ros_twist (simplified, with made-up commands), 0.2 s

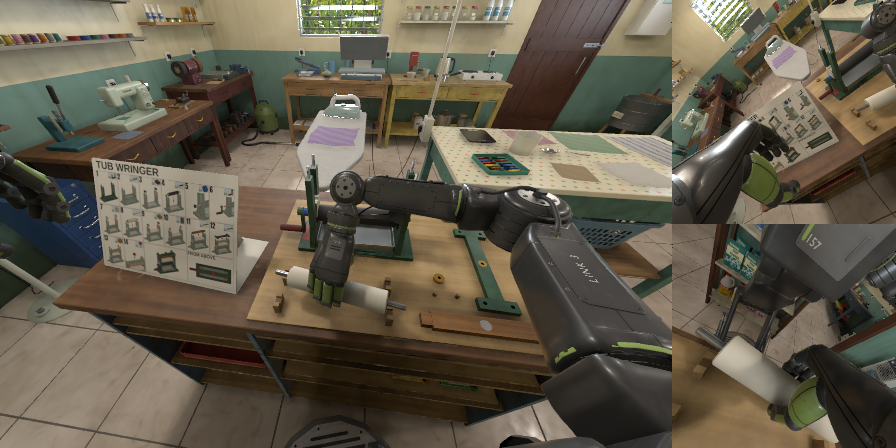R 370 -54 89, 0 1 -100, -90 44 1, 39, tips 16 19 125, 21 72 125, 4 73 126, -13 74 122, -27 74 109. L 353 331 342, 0 0 -100, -97 26 0, 44, tips 15 -18 124, 21 -76 126, 4 -77 125, -13 -77 122, -28 -79 109. Base. Head -8 42. Camera 106 -9 529, 73 -11 -67, -14 -99 0

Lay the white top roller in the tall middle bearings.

right_twist: {linear: {x: 0.088, y: -0.067, z: 0.158}, angular: {x: 0.10, y: 0.00, z: -1.29}}
right_gripper: {position: 0.024}
right_thumb: {thumb_x: 0.000, thumb_y: 0.000, thumb_z: 0.000}
right_index: {index_x: 0.000, index_y: 0.000, index_z: 0.000}
right_middle: {middle_x: 0.000, middle_y: 0.000, middle_z: 0.000}
right_ring: {ring_x: 0.000, ring_y: 0.000, ring_z: 0.000}
right_little: {little_x: 0.000, little_y: 0.000, little_z: 0.000}
left_twist: {linear: {x: 0.000, y: -0.004, z: 0.001}, angular: {x: 0.00, y: 0.00, z: 0.00}}
left_gripper: {position: 0.044}
left_thumb: {thumb_x: 0.000, thumb_y: 0.000, thumb_z: 0.000}
left_index: {index_x: 0.000, index_y: 0.000, index_z: 0.000}
left_middle: {middle_x: 0.000, middle_y: 0.000, middle_z: 0.000}
left_ring: {ring_x: 0.000, ring_y: 0.000, ring_z: 0.000}
left_little: {little_x: 0.000, little_y: 0.000, little_z: 0.000}
cmd_vel: {linear: {x: 0.000, y: 0.000}, angular: {z: 0.00}}
head: {pan: 0.00, tilt: 0.00}
